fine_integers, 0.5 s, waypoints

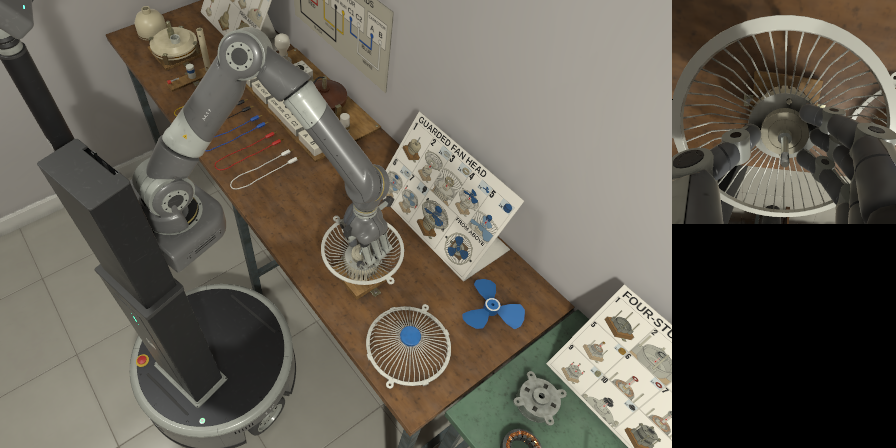R 353 -399 130, 0 0 -100, -16 -99 0, 57, tips 0 -39 176, 30 26 176, 0 41 179, -30 27 176. Base. Camera -333 -897 1388, 45 39 -80, 65 -76 0
35276,-39888,12992,-31280,2515,31,5681,0,-3897,17563,3034,2563,17640,0,4114,17850,-3034,2727,17646,0,0,0

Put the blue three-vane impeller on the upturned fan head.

35265,-39906,20723,-31290,2607,19,7087,0,-4829,17562,3034,4464,17755,0,4590,17756,-3034,4425,17768,0,-3,2
